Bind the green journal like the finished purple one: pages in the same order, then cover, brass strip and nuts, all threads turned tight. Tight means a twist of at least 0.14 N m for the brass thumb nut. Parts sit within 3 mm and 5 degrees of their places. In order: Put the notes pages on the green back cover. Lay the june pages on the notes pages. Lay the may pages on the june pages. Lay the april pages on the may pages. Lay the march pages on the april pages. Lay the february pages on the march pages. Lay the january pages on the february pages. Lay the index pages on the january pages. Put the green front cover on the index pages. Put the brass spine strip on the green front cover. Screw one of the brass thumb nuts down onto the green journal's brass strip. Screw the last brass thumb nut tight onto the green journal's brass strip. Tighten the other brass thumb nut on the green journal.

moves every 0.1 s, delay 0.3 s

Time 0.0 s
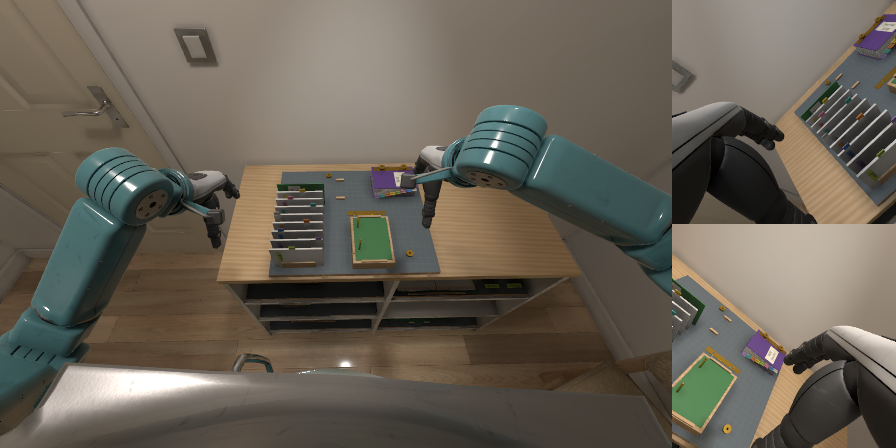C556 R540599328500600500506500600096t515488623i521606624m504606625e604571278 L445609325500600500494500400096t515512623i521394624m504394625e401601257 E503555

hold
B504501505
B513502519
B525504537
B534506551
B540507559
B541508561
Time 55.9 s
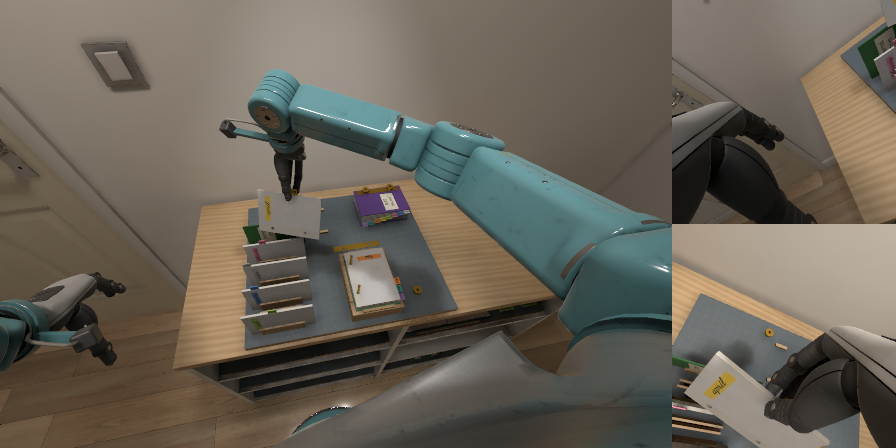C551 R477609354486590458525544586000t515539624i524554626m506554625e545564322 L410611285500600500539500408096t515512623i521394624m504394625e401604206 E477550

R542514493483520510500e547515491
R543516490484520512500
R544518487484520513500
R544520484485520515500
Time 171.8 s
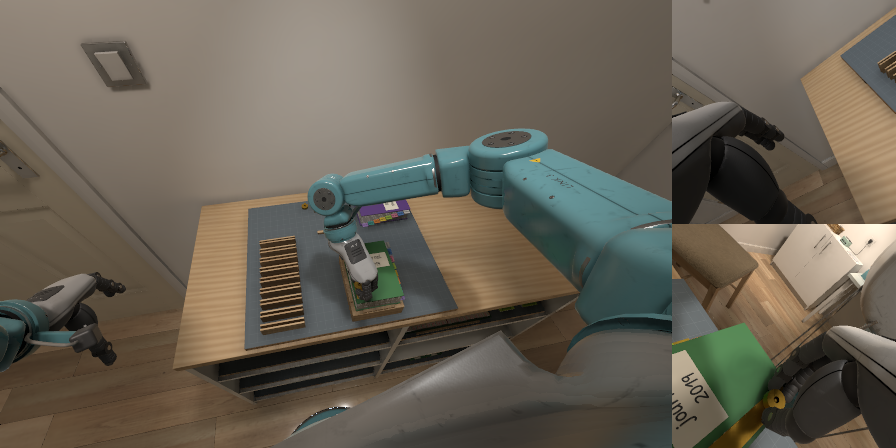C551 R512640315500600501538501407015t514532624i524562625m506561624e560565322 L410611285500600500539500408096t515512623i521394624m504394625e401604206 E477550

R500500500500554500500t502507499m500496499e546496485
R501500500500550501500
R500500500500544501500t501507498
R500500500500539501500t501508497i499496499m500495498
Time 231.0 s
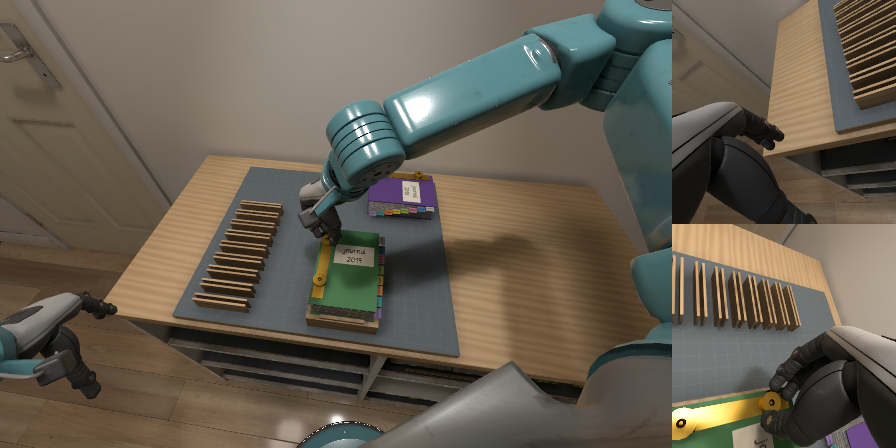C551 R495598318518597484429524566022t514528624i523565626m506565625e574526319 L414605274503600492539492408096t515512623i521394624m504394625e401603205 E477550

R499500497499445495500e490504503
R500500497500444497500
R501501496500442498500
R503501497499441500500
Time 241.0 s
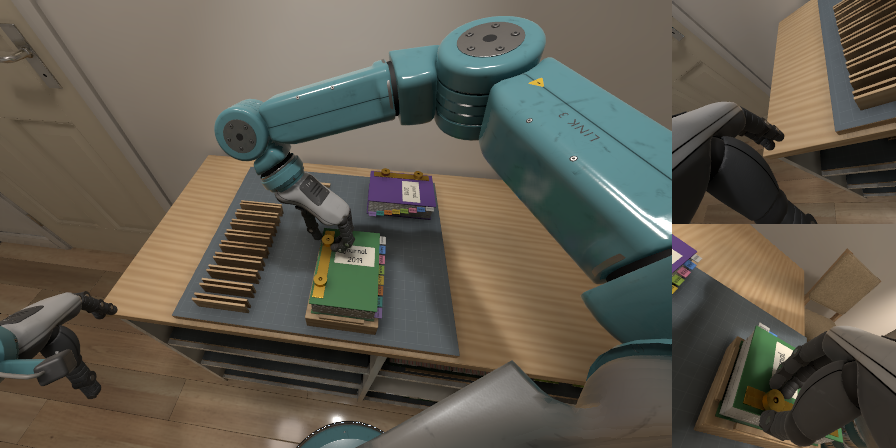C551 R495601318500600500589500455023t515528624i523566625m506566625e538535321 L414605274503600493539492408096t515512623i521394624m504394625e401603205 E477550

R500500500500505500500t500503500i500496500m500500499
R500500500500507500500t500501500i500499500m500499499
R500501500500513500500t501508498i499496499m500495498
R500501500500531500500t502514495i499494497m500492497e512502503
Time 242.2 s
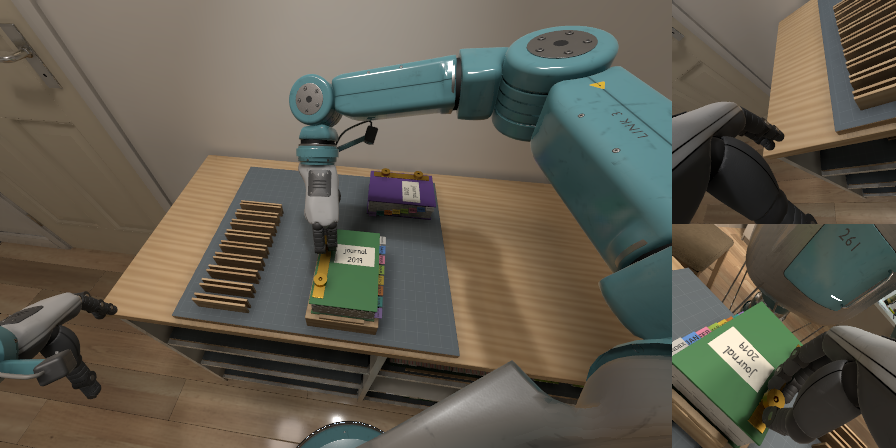C551 R495601318501600501485501401014t514533623i524562625m506560624e557537323 L414605274503600492539492408096t515512623i521394624m504394625e401603205 E477550

R500500500500544501500m500495498e533488489
R499500500499537501500t504513496
R499500500499532501500
R499500500500527501500t505513496i498494498e507483494
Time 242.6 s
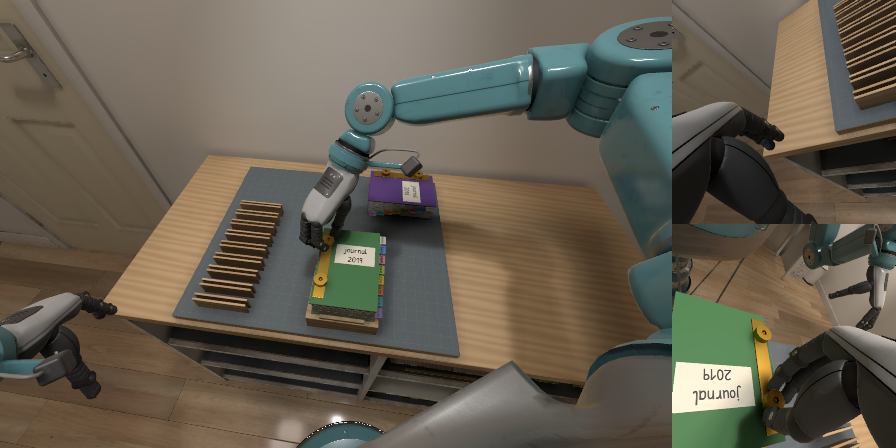C551 R496601318501600501416501445013t513533624i524561625m506560625e580533318 L414605274503600492539492408096t515512623i521394624m504394625e401603205 E477550

R499499499500522500500t505514496
R499499500500519500500t505515495m499494497e504492496
R500500500500517500500t506516495i498493498e504501498
R500500500500514500500 Le500499499
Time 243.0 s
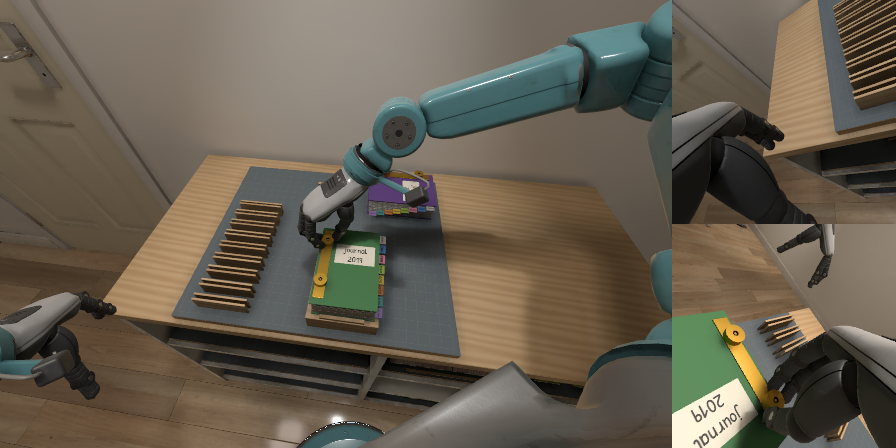C551 R496600318500600501401500483013t513532624i524561625m507560625e584525315 L415604274503600493539492408096t515512623i521394624m504394625e401603206 E477550

R499500500500511500500i499492497e503502499
R499499500500510500500
R500500500499511500500
R500500500500513500500
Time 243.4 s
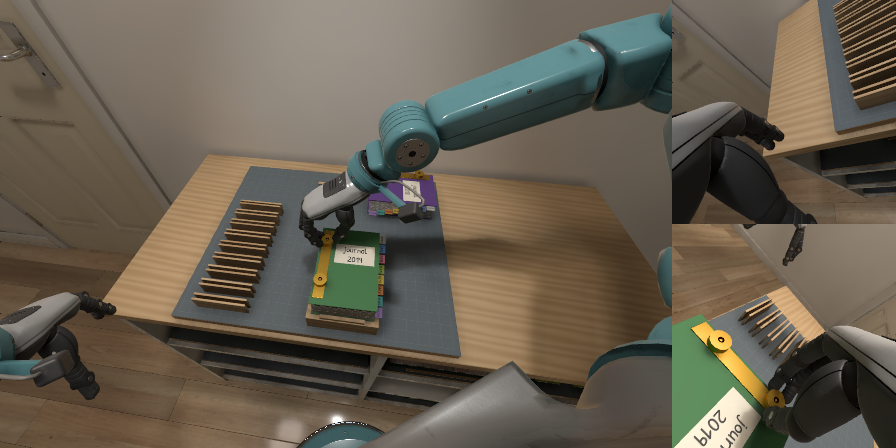C551 R496601318500600501400500502013t514533624i524562625m506559624e586525315 L415605274503600493539492408096t515512623i521394624m504394625e401604206 E477550

R500500500500516500500
R500500500500520500500
R500500500500525500500
R500499500500529500500
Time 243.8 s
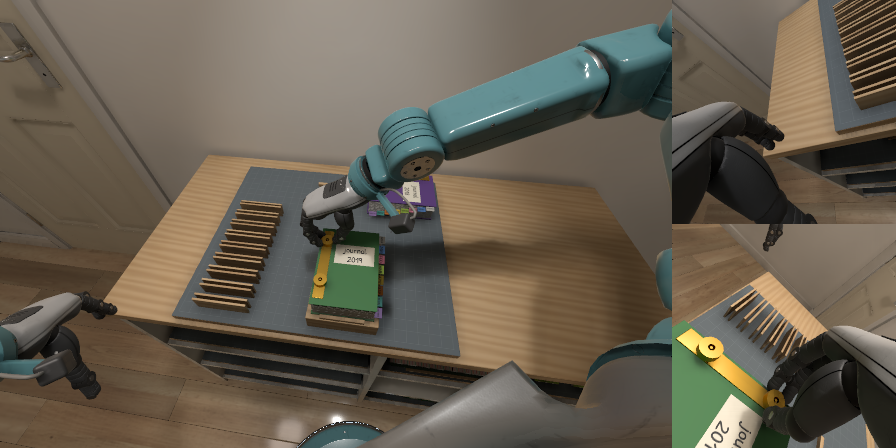C551 R496601318500600501402500522012t514533624i524561625m506560624e587527315 L414605274503600492539492408096t515512623i521394624m504394625e401603205 E477550

R499499500500531501500e485505506
R499500500500534501500
R499500500500536500500
R499500500500539500500t507516494e464502512
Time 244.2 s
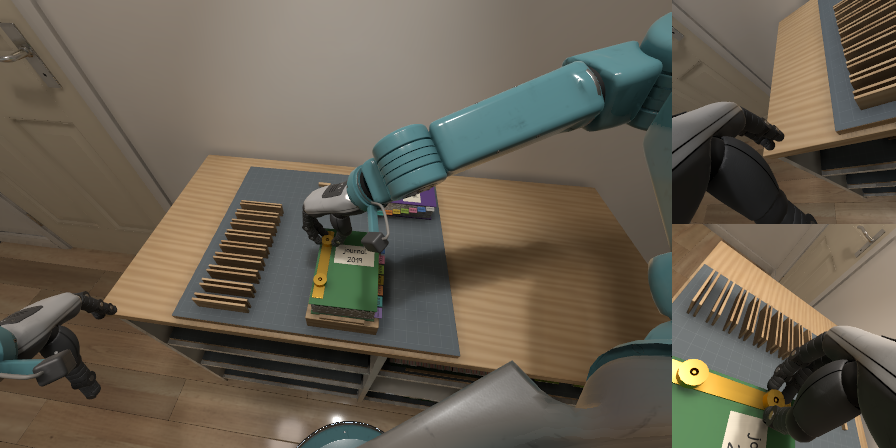C551 R496602318501600501419500559012t514533624i525561625m506560624e584531317 L414605274503600492539492408096t515512623i521394624m504394625e401603205 E477550

R499500500500542500500
R499500500500545500500e451500509
R499499500500547500500e448498505
R498499500500549500500e450499502
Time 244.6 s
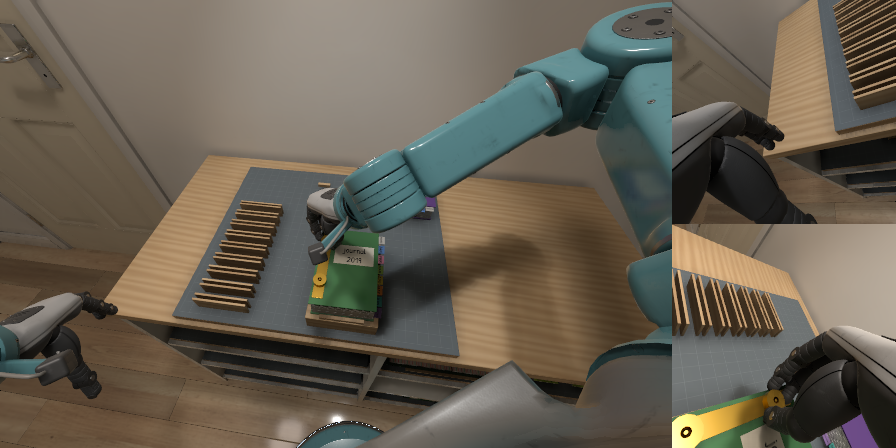C551 R495601318500600500456500590012t513533624i525561625m506560624e575532320 L414605274503600492539492408096t515512623i521394624m504394625e401603205 E477550

R498500500500547500500t510515495i497492497e454495498
R498499500500530500500
R499499501500512500500
hold
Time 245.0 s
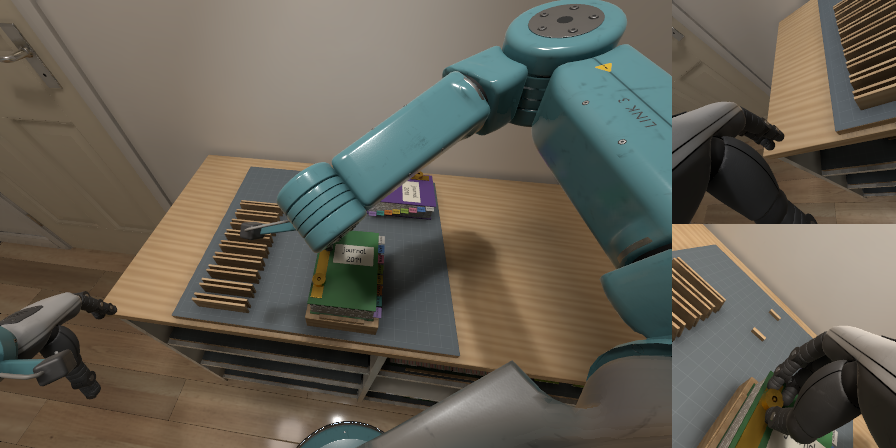C551 R496601318500600500531500595011t512534623i524561625m506558624e550531322 L414605274503600493539492408096t515512623i521394624m504394625e401603206 E477550

hold
R498499501
Rt508512497i499493498m500498499
R498499501500499500500t503504499i500498499m500499499
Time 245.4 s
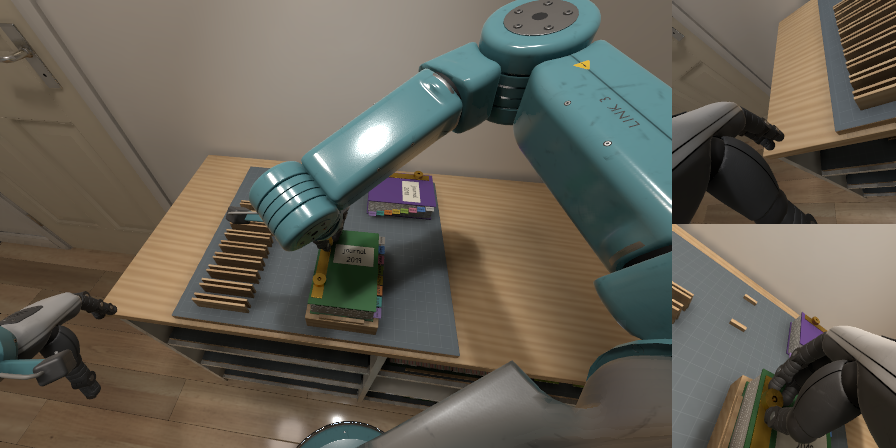C551 R496601318500600501540499591011t512534623i523562625m506558624e548531322 L414605274503600493539492408096t515512623i521394624m504394625e401603205 E477550

R498498501500497500500t500499500i500501500m500501500
R498497501499494500500t500499500m500501500
R498496501498488500500t501498500i500502500m500502500
R498496501494471500500t501498500i500502500m500502500e529490500
R500497502490455500500e549490498
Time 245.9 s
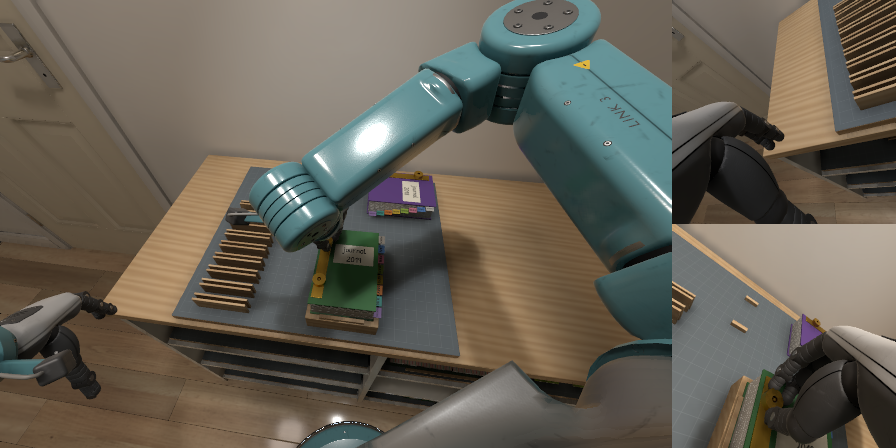C551 R495601318500600501538499592013t512532623i524562625m506558624e548531322 L414605274503600493539492408096t515512623i521394624m504394625e401603205 E477550

R501497502488447499500i499500500
R499498501488446497500t501499500i499500500m500503500
R498498501490447496500t502499501i500501501m501504501e534499493
R498499501492449495500t502498501
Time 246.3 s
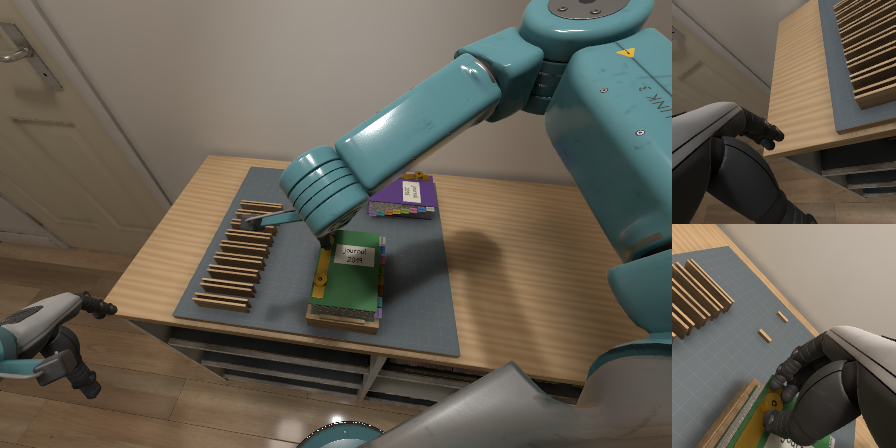C551 R495599318502600491490509599018t512530623i524565625m505561624e566528321 L414605274503600493539492408096t515512623i521394624m504394625e401603205 E477550

R498499500495451495500i501501500m501502501
R498499499497451496500t501499500e502499499
R498499499498451497500m500501500
R499500498499450497500
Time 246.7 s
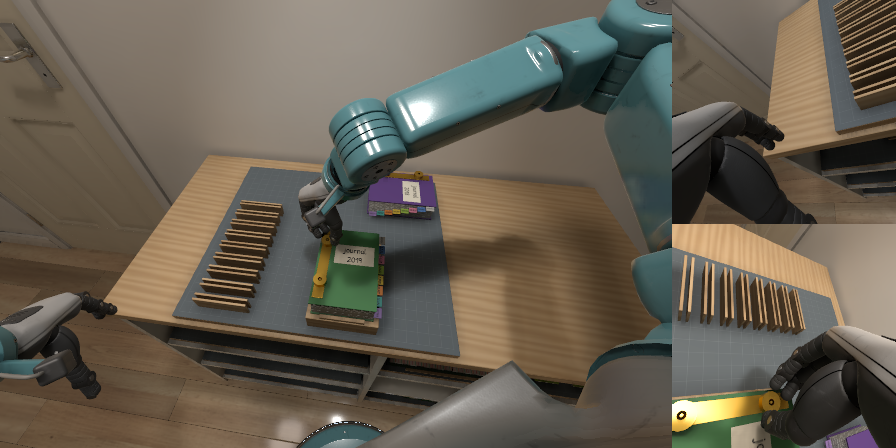C551 R495599318517597485431523569022t514529624i523566626m506565625e574527319 L414605274503600493539492408096t515512623i521394624m504394625e401603205 E477550

R500501497500449499500m500501500
R501500498500448501500
R502500498499446502500
R503501499497445503500e489512504
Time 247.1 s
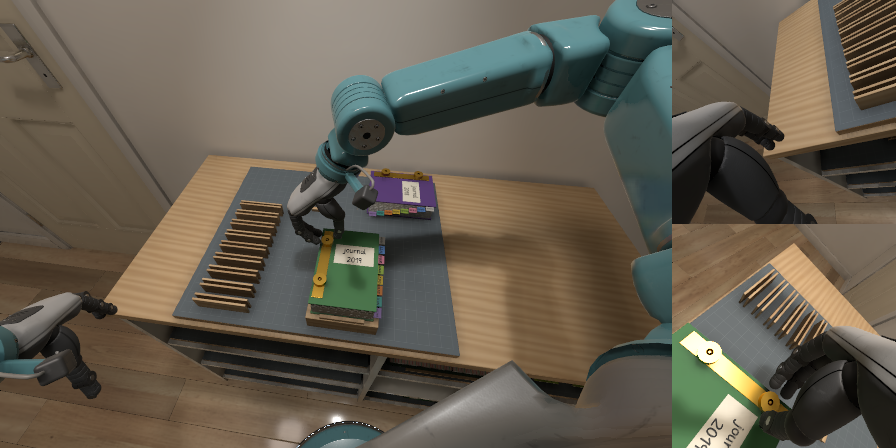C551 R495598318529596499404529505023t514528624i524566625m506566625e574529320 L414605274503600493539492408096t515512623i521394624m504394625e401603205 E477550

R503502500495445504500
R503501501493444504500
R502501501491444504500e471513505
R501502502490445502500
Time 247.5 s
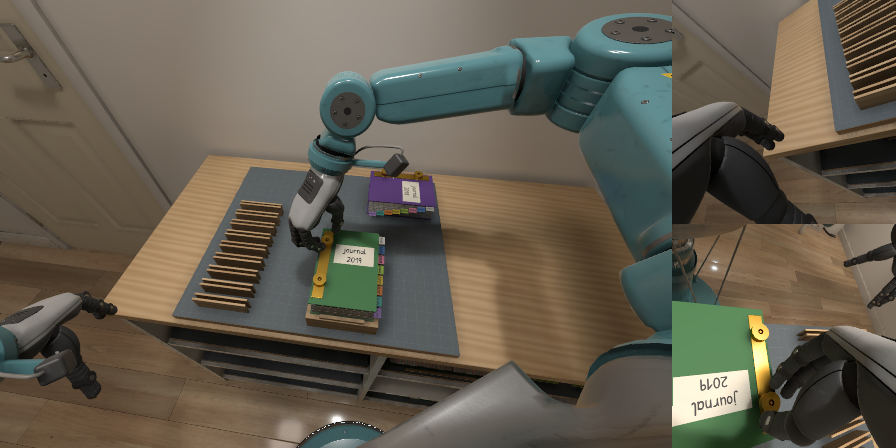C551 R495598318517597517435524428023t515528624i524566625m507566625e569536322 L414605274503600492539492408096t515512623i521394624m504394625e401603205 E477550

R500505503489446500500e457509502
R499507502489449498500e455508499
R499505501493468497500
R500503500498488498500
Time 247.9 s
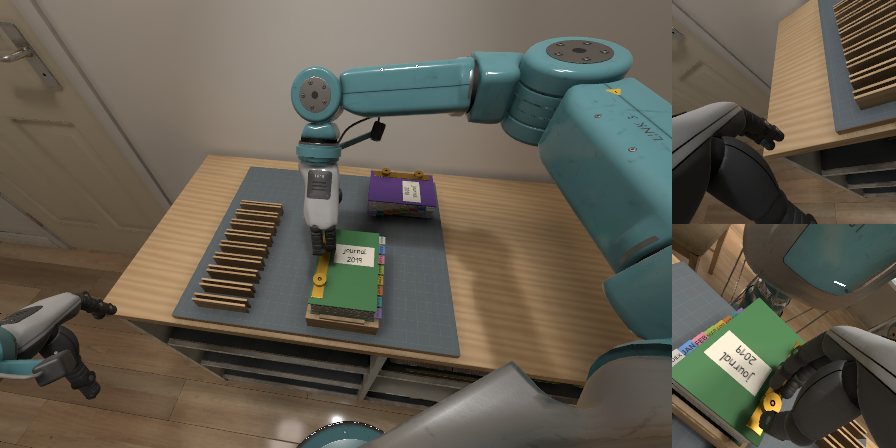C551 R496599318500600509508509401023t515528624i524566625m507566625e555541323 L415605274503600493539492408096t515512623i521394624m504394625e401603206 E477550

hold
hold
R499500501501502500500t501502500i500498500m500498500
R499500501501503501500t501505500i500496500m500496500
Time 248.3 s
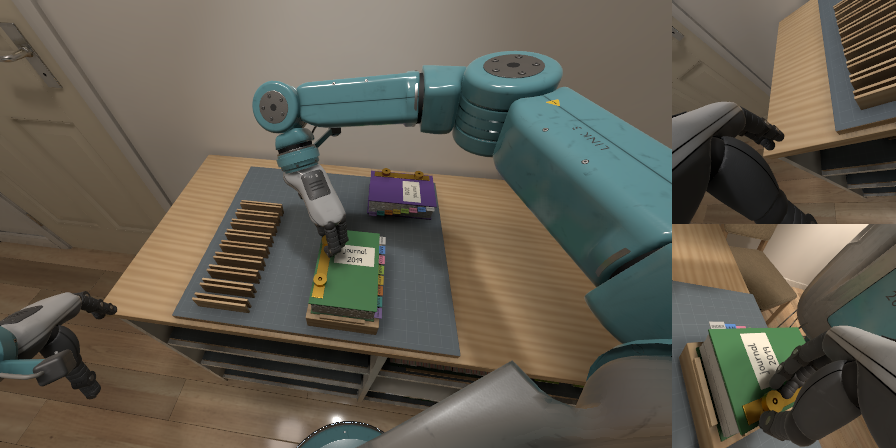C551 R495601318500600500546499411023t515528624i524566625m507566625e547543323 L415605274503600492539492408096t515512623i521394624m504394625e401603205 E477550

R499499501501504501500m500495500
R500500500500505500500t500504500i500496500m500495500
R500500500500507500500t500499500i500501500m499500500
R500500500500513500500t501509497i499496499m500496498
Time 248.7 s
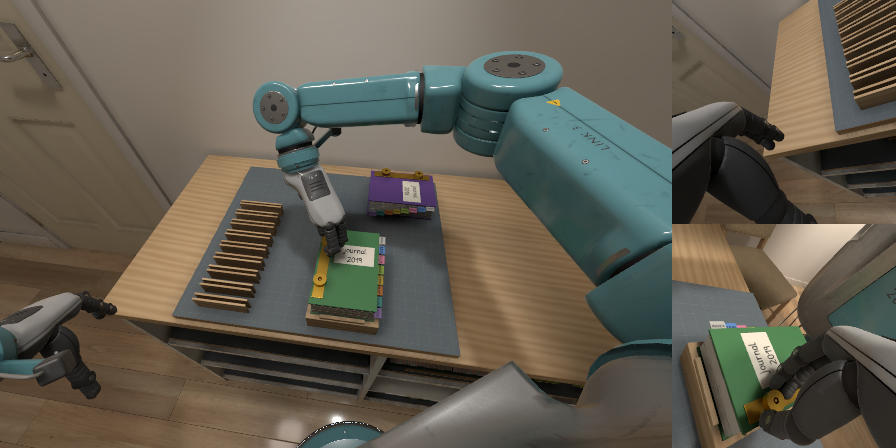C551 R495601318500600500544500410020t515529624i524564625m507565625e548543323 L415605274503600492539492408096t515512623i521394624m504394625e401603205 E477550

R500500501500530500500t502519493i498492497m499492496e522500501
R501500501500547500500t503525491i498488496m500489495
R501500501500554501500t503519493i498489496m500491496e547499498
R500500500500554501500t505515495i498491497m500492497
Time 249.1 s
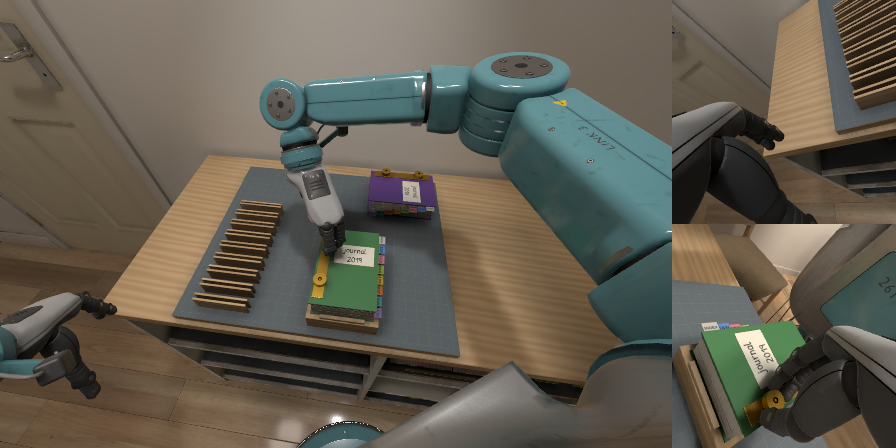C551 R495601318500600501532501405017t515531624i524563625m506563625e550543323 L414605274503600493539492408096t515512623i521394624m504394625e401603205 E477550

R499499500500551501500t506517494i498491497m499491496
R499499500500545501500t507520493i498489497m499490496e539495491
R499499500499527501500t508521492i498489496
R500499500499510501500t509523492i497487496m500489496
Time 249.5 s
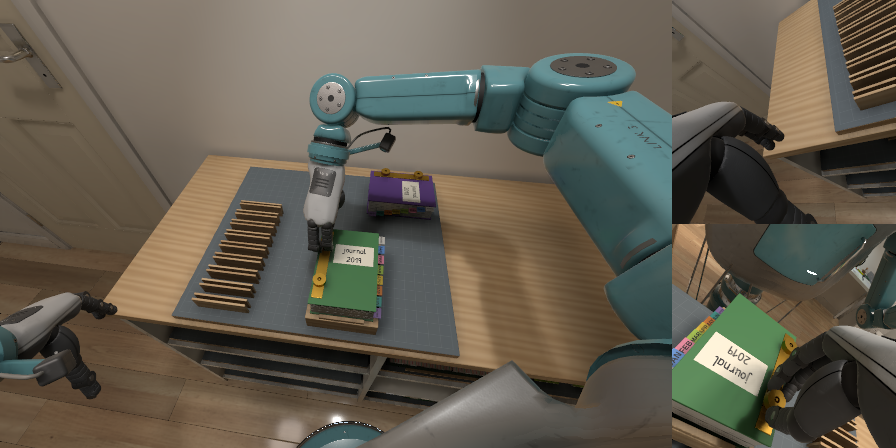C551 R495601318501600501452501412012t512534623i524561625m507561625e573543321 L414605274503600493539492408096t515512623i521394624m504394625e401603205 E477550

Rt509523491i497485495m500492497
R500500499
Rt507517494i498488496m499495498
Rt502506498i499496499m500498499
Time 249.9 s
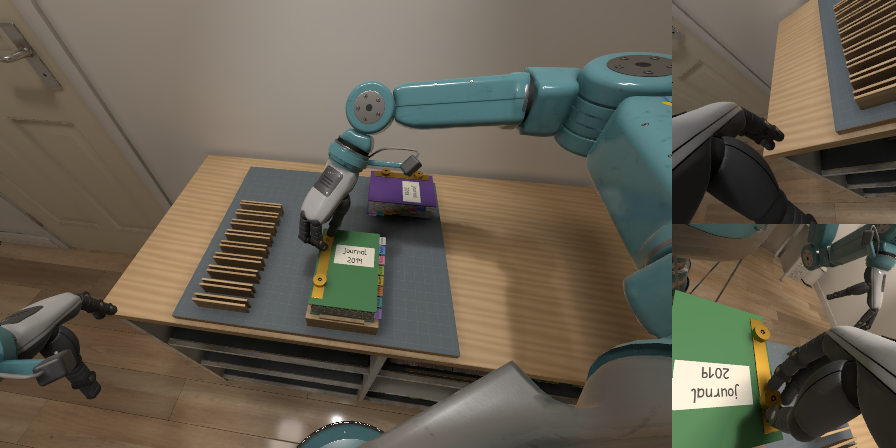C551 R495601318499600501425500433009t512535623i524562625m506558624e579542319 L414605274503600492539492408096t515512623i521394624m504394625e401603205 E477550

R501499499t500499500i499501500m500501500
R500498499t500499500i499502500m500502500
R500496499t500499500i499502500m500503500
R501492499t501498500i500502500m500503500
R501489500500498500500t501497500i500503500m500504500
R499489498500492500500t502496501i500502500m500504501
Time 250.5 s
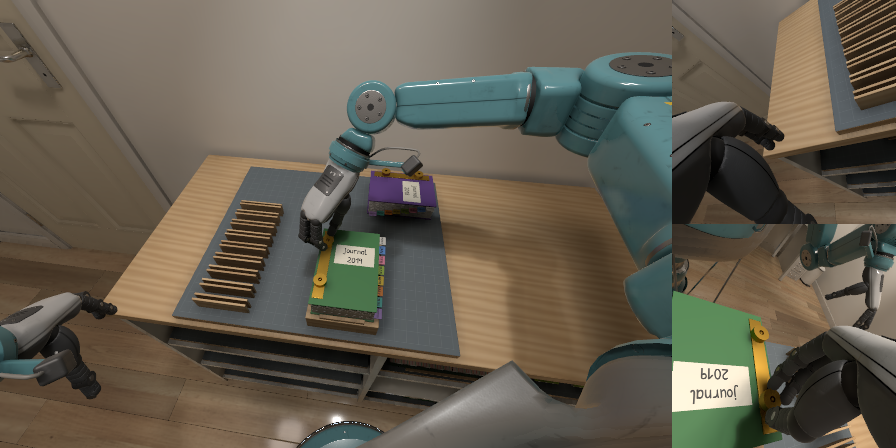C551 R495600318499600501426500433013t511533623i524563626m506558624e579541319 L414605274503600492539492408096t515512623i521394624m504394625e401603205 E477550

R498492494500483500500t502496501m500504501
R498495490500473499500t502497501e478497506
R498497487500465499500t502498500m500502501e470497507
R498498485500460500500e467500506
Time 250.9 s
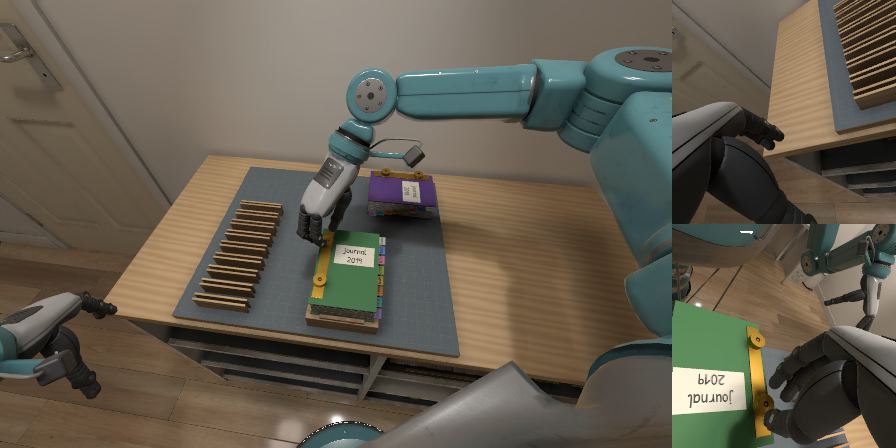C551 R495596318499600500429500430019t512531624i524566626m506562624e578540320 L414605274503600493539492408096t515512623i521394624m504394625e401603205 E477550

R498499484500458500500e464502505
R498500484500457500500m500501500e463501503
R497500484500457499500e462499501
R497500483500458499500e463498499
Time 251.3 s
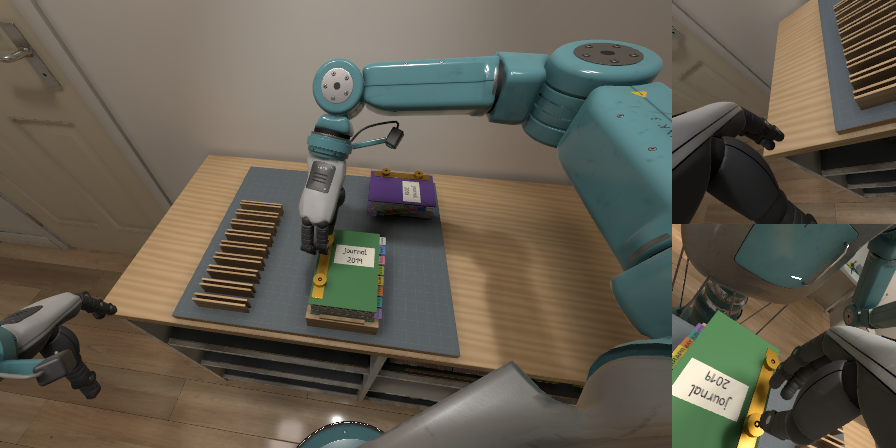C551 R495595313499600500470500405023t514528624i524566626m506565625e567540322 L414605274503600493539492408096t515512623i521394624m504394625e401603205 E477550

R498500484500458500500e466499498
R498501485500459500500e469498497
R498501486500462500500e471489495
R498501488500470500500e476483494
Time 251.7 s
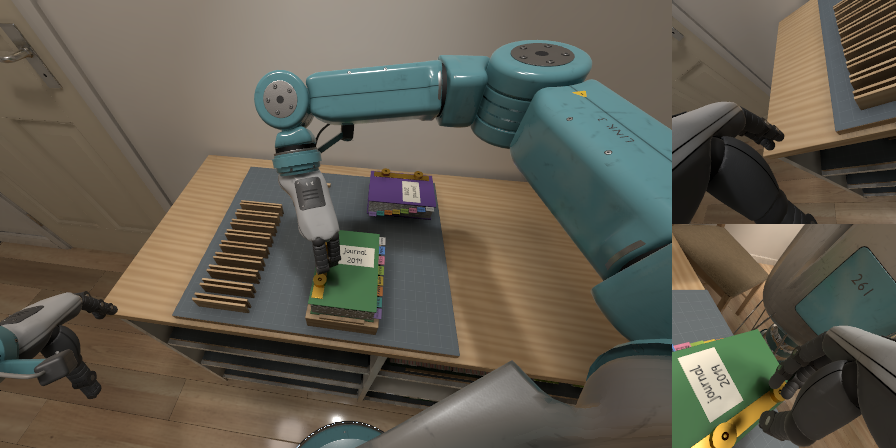C551 R493595306500600500533500406024t515528624i524566626m506566625e551540323 L414605274503600492539492408096t515512623i521394624m504394625e401603205 E477550

R499502491500478500500e481481494
R500504496500488500500
R500504499
R500503500500500500500
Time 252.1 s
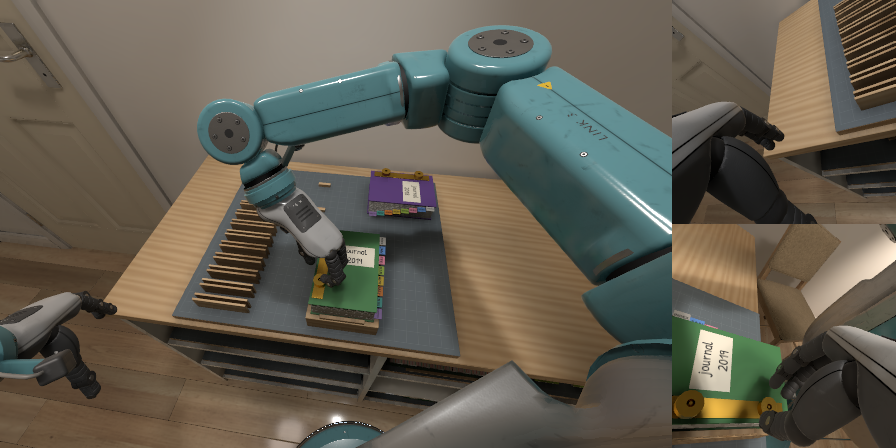C551 R493595300500600500578500437024t515528624i524566626m506566625e539536321 L414605274503600493539492408096t515512623i521394624m504394625e401603205 E477550

R500502500
hold
hold
hold
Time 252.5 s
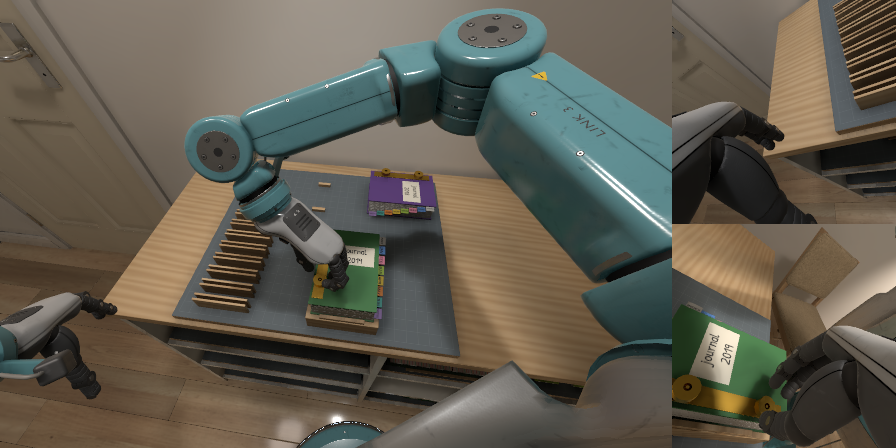C551 R493597298500600500584500446024t515528624i524566626m506566625e536534320 L414605274503600492539492408096t515512623i521394624m504394625e401603205 E477550

R499504499
R499508499
R500510499
R500509499
R500506500501500500500
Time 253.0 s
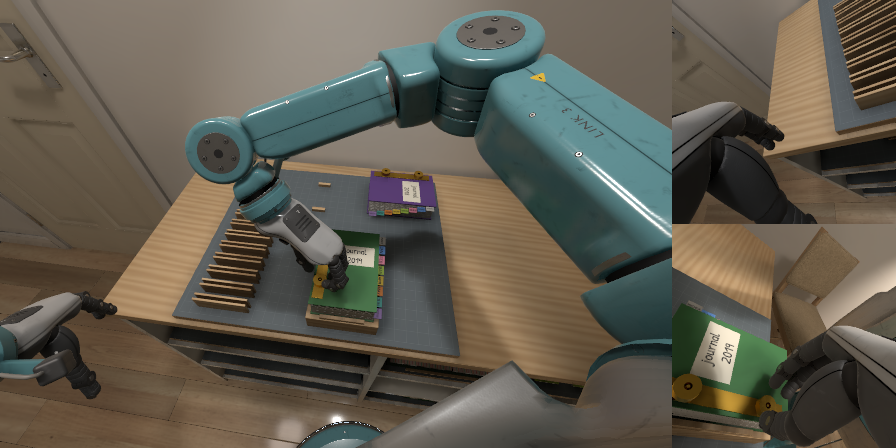C551 R492598298500600500584500446024t515528624i524566626m506566625e536535320 L414605274503600493539492408096t515512623i521394624m504394625e401603205 E477550

hold
R500500500
hold
Rt500502500i500496500m500497500
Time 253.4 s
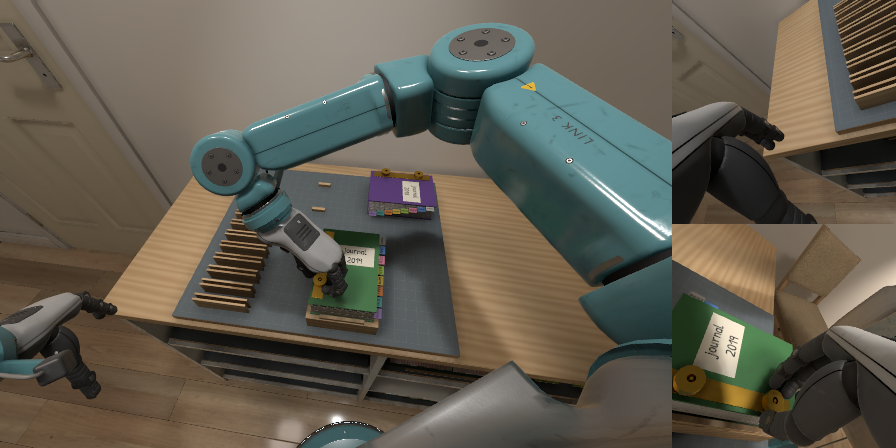C551 R492601298500600500584500446024t515528624i524566626m506566625e536536320 L414605274503600492539492408096t515512623i521394624m504394625e401603205 E477550

R500500499499502500500t500504500i500494500m500495500
R500500499499503499500i500494500
R500500500500504499500t500504501i500497500m500495500
R500500500500505500500t501503499i499496498m500498499
R500500500500507501500t502512496i498492497m500495497
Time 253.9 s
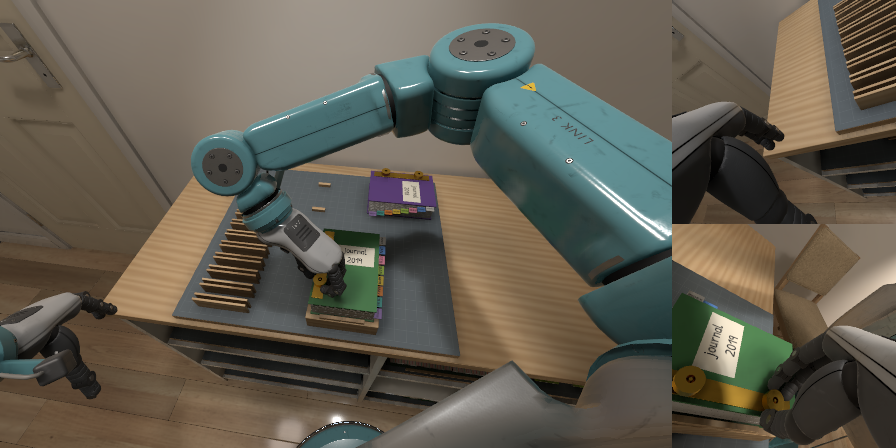C551 R492601298500600500583500444018t515530624i524563626m506563625e536536320 L414605274503600493539492408096t515512623i521394624m504394625e401603205 E477550

R500500500500512500500t503521492i498487495m500491495e508499502
R500500500500528500500t502516494i498490497m500493497
R500500501500544500500t503516495i498490497e531501506
R501499501500551500500
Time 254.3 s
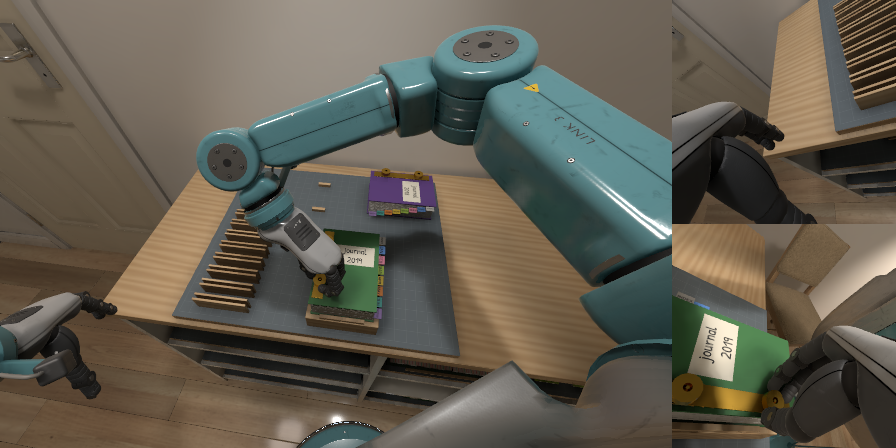C551 R492601298500600500577500437014t514532624i524561625m506560624e537537321 L414605274503600492539492408096t515512623i521394624m504394625e401603205 E477550

R500499501500552500500t504517494i498489496m499492497e543497503
R500500500500552500500t505520493i498488496m499491496
R500499500500548500500t506522492i498487496m499490496e544494498
R500499500500530500500t506524491i497487495
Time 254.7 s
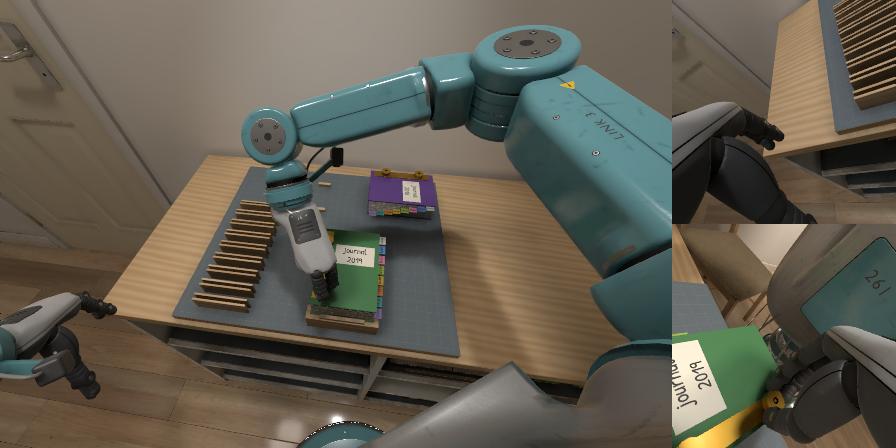C551 R492601298501600500515500401013t513532624i524560625m506560624e553537323 L415605274503600493539492408096t515512623i521394624m504394625e401603205 E477550

R500499499500511500500
R500499499t506521493i497488496m500492497
Rt506523491m500492496
Rt507524491i498487496m500491496
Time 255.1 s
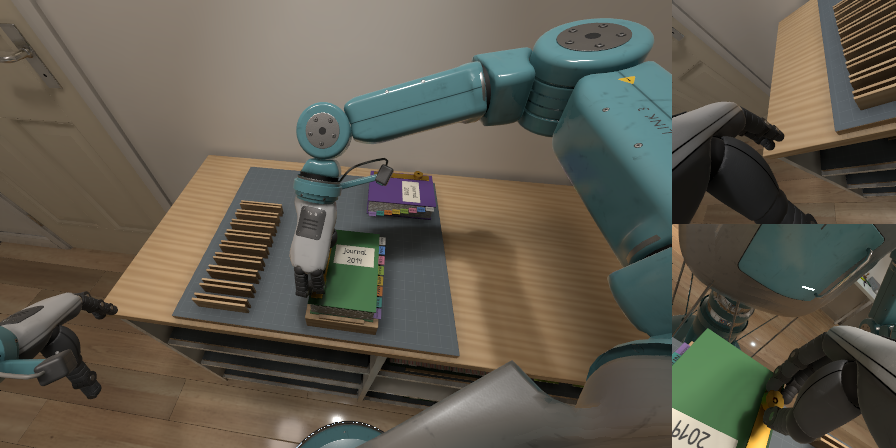C551 R492601298501600500469500405012t513532624i524559625m506559624e564535322 L414605274503600492539492408096t515512623i521394624m504394625e401603205 E477550

Rt507523491i497488495
Rt503512497i498494498m500496498
R501499500500498500500t499500500i499500500m499500500
R501498500500495500500t500499500i500501500m500501500
R500497500500492500500t500499500i500501500m500501500
